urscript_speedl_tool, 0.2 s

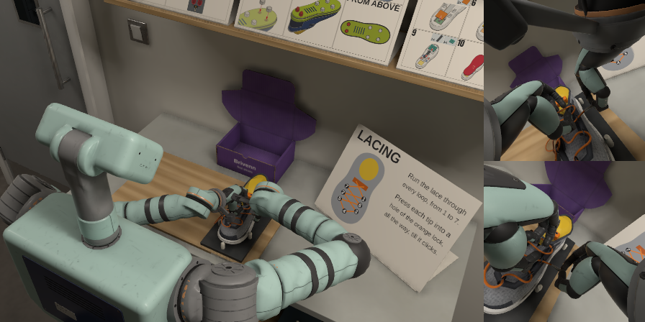R 49 1053 965, -27 96 3, 45 9 89, 0, tips 15 33 90, 16 44 92, 6 38 55. L 6 1029 985, 39 91 16, -39 32 -86, 4, tips 14 -28 91, 15 -51 92, 5 -37 62. Base. Camera 1150, 0 65 76, 100 0 0

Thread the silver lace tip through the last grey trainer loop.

speedl(in_tool([-0.054, 0.007, -0.035, -0.07, -0.22, 0.12]), a=5) # right
rq_move(255) # right
set_thumb([0.000, 0.000, 0.000]) # right
set_index([0.000, 0.000, 0.000]) # right
set_middle([0.000, 0.000, 0.000]) # right
speedl(in_tool([0.020, -0.014, -0.016, 0.00, 0.00, 0.00]), a=5) # left
rq_move(243) # left
set_thumb([0.000, 0.000, 0.000]) # left
set_index([0.000, 0.000, 0.000]) # left
set_middle([0.000, 0.000, 0.000]) # left
set_base([0.000, 0.000, 0.00])
